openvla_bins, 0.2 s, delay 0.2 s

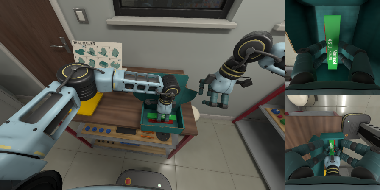R 259 23 425, -10 67 74, -11 73 -68, 34, tips 19 -25 109, 19 25 110, -19 25 109, -19 -25 110. L 102 112 553, 0 66 75, 10 -75 66, 25, tips 19 21 131, 19 -21 131, -19 -21 131, -19 21 131. Base. Head 6 49. Camera 1288, 0 -66 -75

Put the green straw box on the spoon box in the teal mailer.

128 128 128 128 128 128 76 128 128 128 128 128 128 128 128 128 128 128 128 128 128 128 128 128 128 24 128 128 128 128 128 128 128 128 128 128 128 128 128 128 128 128 128
